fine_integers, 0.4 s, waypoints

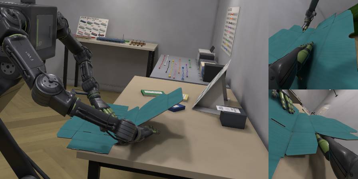R 588 -133 743, 21 36 -91, 22 89 40, 29, tips 55 104 74, 27 144 97, 4 153 102, -17 142 102, -40 121 88. L 357 87 718, 21 -21 -96, -66 69 -30, 31, tips 56 -104 74, 27 -144 97, 4 -155 100, -17 -145 97, -39 -122 87. Base. Camera 680 -1288 1293, -12 96 -26, 98 15 11
58806,-13285,74253,3871,28889,5871,2916,5504,10424,7382,2664,14352,9694,430,15329,10193,-1725,14178,10152,-3960,12096,8779,35701,8719,71824,-11258,27771,-4165,3055,5586,-10357,7423,2707,-14357,9702,380,-15468,9990,-1736,-14524,9715,-3941,-12195,8665,0,0,0

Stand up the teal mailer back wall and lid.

57910,-14593,74157,4435,28732,5724,2998,5717,10419,7379,2668,14343,9708,425,15297,10186,-1796,14499,9735,-4014,12308,8490,35698,8464,70823,-10853,28345,-3527,1453,5547,-10335,7504,2706,-14020,9996,677,-14777,10780,-1610,-14118,10193,-4010,-12290,8502,8,-11,-6
